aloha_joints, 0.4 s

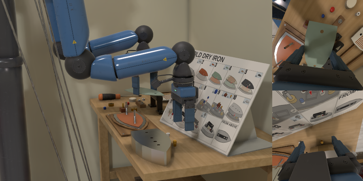R joints 14 -1 102 0 -101 -14, 420 -300 872, 0 0 -100, 0 -100 0, 94. L joints -17 -1 106 0 -105 -45, 413 114 894, 0 0 -100, 89 46 0, 87. Torso joints 772. Base. Camera -77 -1615 1296, 25 94 -22, 97 -26 -3
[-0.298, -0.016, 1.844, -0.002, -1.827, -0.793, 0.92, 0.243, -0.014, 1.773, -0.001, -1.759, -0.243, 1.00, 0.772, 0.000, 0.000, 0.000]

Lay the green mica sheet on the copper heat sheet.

[-0.551, -0.063, 1.895, 0.006, -1.831, -0.844, 0.81, 0.243, -0.014, 1.772, 0.000, -1.758, -0.243, 1.00, 0.772, 0.000, 0.000, 0.000]
